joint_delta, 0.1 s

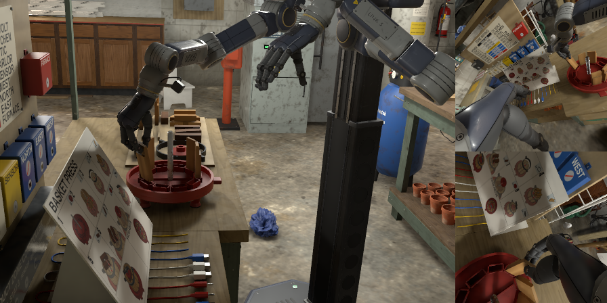R joints -14 72 -55 32 36 -73 25, 640 58 179, -20 -17 -96, 94 25 -24, 5, tips 15 36 125, 24 56 126, 7 57 125, -10 43 56, -22 42 51. L joints 84 79 -53 128 80 -97 35, 371 300 384, 0 0 -100, -100 0 0, 96, tips 15 12 123, 21 -106 124, 4 -106 125, -13 -107 122, -28 -104 102. Torso joints 729. Base. Camera 991 1280 621, -42 -84 -34, -90 43 4

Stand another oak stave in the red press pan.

R499497496500492495513495t502517494i498491496m499492496r500500500l500500500 B500500500
